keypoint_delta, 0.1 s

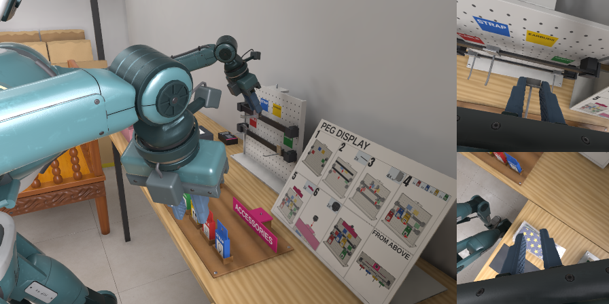R -50 266 423, 10 91 40, 96 1 -28, 22. L 85 320 1105, 44 87 22, 46 -1 -89, 21. Base. Camera 574, 0 39 92, 100 0 0

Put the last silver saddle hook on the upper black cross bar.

L515501510494499518513499480 B500500500
